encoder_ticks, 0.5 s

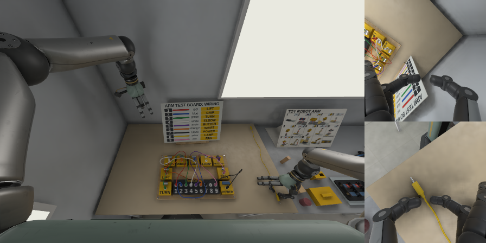R joints 59 66 -113 62 -57 31 30, 280 -538 2, -32 34 -89, 57 82 11, 14, tips 0 -16 127, 23 103 129, 0 16 131, -23 102 129. L joints 111 23 -124 66 -74 28 -13, 658 239 340, 0 -1 -100, 82 57 0, 16, tips 0 18 129, 23 -103 129, 0 -16 131, -23 -103 129. Torso joints 839. Base. Head 0 49. Camera 132 -1 803, 66 0 -75, 0 -100 0
2714,2801,757,2754,1399,2396,2389,14,0,-16,127,23,103,129,0,16,131,-23,102,129,3312,2307,636,2804,1212,2366,1898,16,0,18,129,23,-103,129,0,-16,131,-23,-103,129,839,0,0,2048,2049,2603

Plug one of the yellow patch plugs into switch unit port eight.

2717,2803,759,2761,1397,2395,2389,4,0,-12,129,23,103,129,0,8,131,-23,102,129,3313,2308,636,2805,1211,2366,1898,16,0,18,129,23,-103,129,0,-16,131,-23,-103,129,839,0,0,2048,2050,2603
